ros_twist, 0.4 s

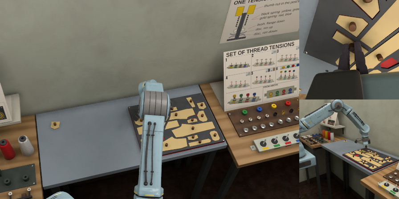R 648 -205 32, 9 -9 -99, -69 -73 0, 10. Base. Camera -263 146 1343, 59 -22 -78, -29 -95 5

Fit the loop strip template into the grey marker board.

twist: {linear: {x: 0.000, y: 0.000, z: -0.006}, angular: {x: 0.01, y: 0.00, z: 0.00}}
gripper: {position: 0.000}
cmd_vel: {linear: {x: 0.000, y: 0.000}, angular: {z: 0.000}}
